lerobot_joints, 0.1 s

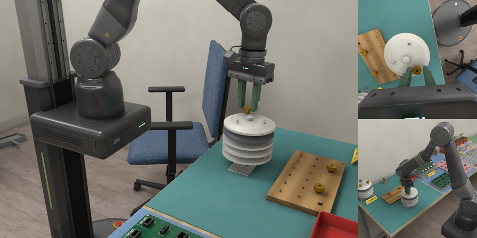R joints -19 34 95 0 51 125, 505 86 161, 0 0 -100, -96 27 0, 30. Torso joints 509. Base. Camera 745 -754 480, -44 81 -39, 88 47 0
{"j1.pos": -19.3, "j2.pos": 34.2, "j3.pos": 95.0, "j4.pos": -0.2, "j5.pos": 50.9, "j6.pos": 124.9, "grip.pos": 27, "t1.pos": 508.8, "forward.pos": 0.0, "left.pos": 0.0, "turn_left.pos": 0.0}

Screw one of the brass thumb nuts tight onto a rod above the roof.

{"j1.pos": -19.3, "j2.pos": 34.2, "j3.pos": 95.0, "j4.pos": -0.3, "j5.pos": 50.9, "j6.pos": 97.0, "grip.pos": 27, "t1.pos": 508.8, "forward.pos": -0.1, "left.pos": 0.0, "turn_left.pos": 0.0}
